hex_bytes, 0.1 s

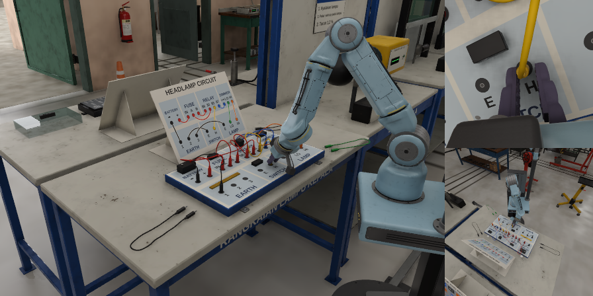R 180 644 1235, -33 82 46, 83 2 56, 18. Base. Camera 666, 0 43 90, 100 0 0

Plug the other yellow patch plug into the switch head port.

8027F27EA800800800A52800800800
